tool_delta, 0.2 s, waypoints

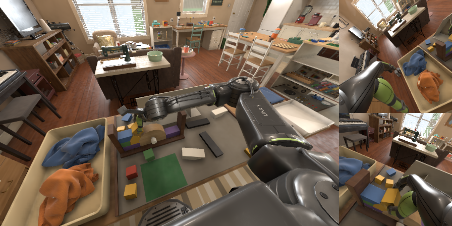R -153 437 343, -32 94 -13, -34 1 94, 40, tips 16 17 124, 23 72 126, 7 72 126, -10 42 56, -22 42 51. L -482 188 36, 0 100 0, 34 0 -94, 96, tips 15 12 123, 23 -106 124, 6 -106 125, -10 -40 66, -21 -39 60. Base. Head -20 45. Camera 1384, 0 71 71, 100 0 0

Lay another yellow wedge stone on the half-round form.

R499498499500500500486t500518496i499492498m499491498r500501500l501500500 L500500500500500500500t500500500i499500500m500500500r500500500l500500500 B500500500
